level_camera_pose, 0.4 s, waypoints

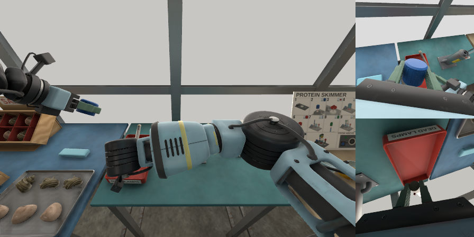R -169 375 297, -23 73 64, -97 -19 -13, 24. L -290 203 338, 28 72 63, 91 0 -41, 49. Base. Head 2 36. Camera 504, 0 59 81, 100 0 0
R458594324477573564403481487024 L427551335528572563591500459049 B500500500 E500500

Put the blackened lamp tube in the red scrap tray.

R453602322481574564404499472000 L428551335529572563591500459039
